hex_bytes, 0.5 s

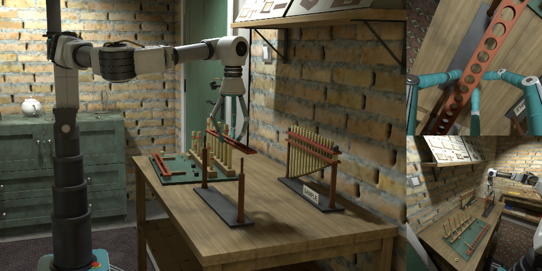R 94 304 1423, 0 100 0, 95 0 32, 34, tips 0 -30 200, 19 11 198, -15 11 199. Base. Camera 1333, 0 20 98, 100 -1 0

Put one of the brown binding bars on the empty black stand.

7D770C8558337F380FE44800800800800800800800800800800800800
